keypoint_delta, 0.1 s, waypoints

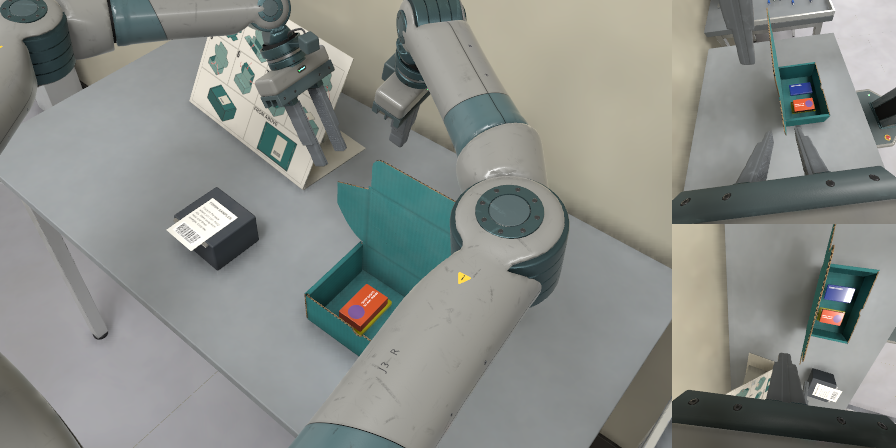R 92 705 803, -8 96 28, -63 17 -75, 0. L -21 781 851, 38 86 -33, -64 -2 -77, 40. Base. Camera 1038, -1 75 66, 100 1 0

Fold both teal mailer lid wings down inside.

R500520500 L510540490507500508493500492 B500500500
